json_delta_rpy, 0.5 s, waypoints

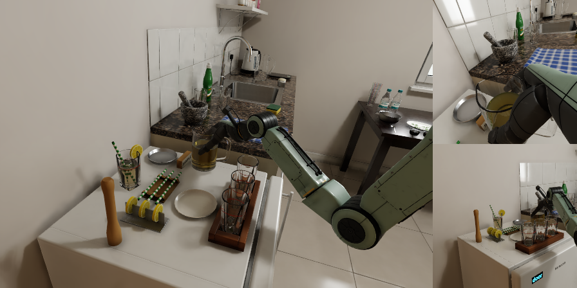R 648 -321 110, 69 14 -70, 20 -98 0, 90, tips 18 5 149, 27 115 151, 5 112 150, -16 111 146. Camera 407 459 527, 22 -87 -45, -95 -29 9

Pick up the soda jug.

{"arm": {"position": {"x": -1.1, "y": 0.2, "z": 1.7}, "rotation": {"roll": -0.1, "pitch": 0.1, "yaw": 0.0}, "grip": 0.65, "thumb": {"thumb_x": 4.9, "thumb_y": 36.1, "thumb_z": -4.1}, "index": {"index_x": 0.0, "index_y": -12.6, "index_z": 2.1}, "middle": {"middle_x": 0.4, "middle_y": -13.3, "middle_z": -0.2}, "ring": {"ring_x": 0.1, "ring_y": 0.1, "ring_z": 0.0}}}
